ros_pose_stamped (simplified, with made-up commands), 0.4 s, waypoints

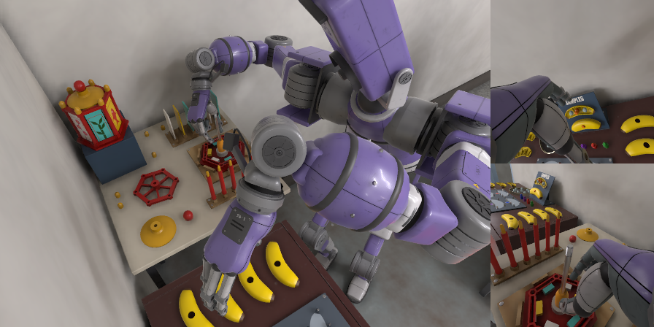R 238 -411 893, -6 40 -92, 99 13 -1, 20, tips 15 22 124, 15 72 126, 6 43 74, -10 40 66. L 605 -7 1112, 0 0 -100, -100 0 0, 96, tips 15 12 123, 21 -106 124, 4 -106 125, -13 -107 122. Base. Camera 759 192 1632, -48 -46 -75, -61 79 -8
right_pose: {position: {x: 0.2378, y: -0.4108, z: 0.8930}, orientation: {x: -0.645, y: -0.736, z: -0.132, w: 0.157}}
right_gripper: {position: 0.0205}
right_thumb: {thumb_x: 0.0154, thumb_y: 0.0219, thumb_z: 0.1241}
right_index: {index_x: 0.0152, index_y: 0.0718, index_z: 0.1256}
right_middle: {middle_x: 0.0065, middle_y: 0.0431, middle_z: 0.0735}
right_ring: {ring_x: -0.0101, ring_y: 0.0400, ring_z: 0.0657}
left_pose: {position: {x: 0.6048, y: -0.0069, z: 1.1124}, orientation: {x: 0.708, y: -0.707, z: 0.000, w: 0.000}}
left_gripper: {position: 0.0960}
left_thumb: {thumb_x: 0.0150, thumb_y: 0.0120, thumb_z: 0.1231}
left_index: {index_x: 0.0211, index_y: -0.1057, index_z: 0.1242}
left_middle: {middle_x: 0.0040, middle_y: -0.1062, middle_z: 0.1253}
left_ring: {ring_x: -0.0126, ring_y: -0.1069, ring_z: 0.1215}
base: {forward: 0.0000, left: 0.0000, turn_left: 0.000}

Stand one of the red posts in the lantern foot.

right_pose: {position: {x: 0.2377, y: -0.4108, z: 0.8928}, orientation: {x: -0.645, y: -0.736, z: -0.132, w: 0.157}}
right_gripper: {position: 0.0207}
right_index: {index_x: 0.0152, index_y: 0.0712, index_z: 0.1256}
right_middle: {middle_x: 0.0064, middle_y: 0.0433, middle_z: 0.0735}
right_ring: {ring_x: -0.0101, ring_y: 0.0406, ring_z: 0.0650}
left_pose: {position: {x: 0.6048, y: -0.0070, z: 1.1123}, orientation: {x: 0.708, y: -0.707, z: 0.000, w: 0.000}}
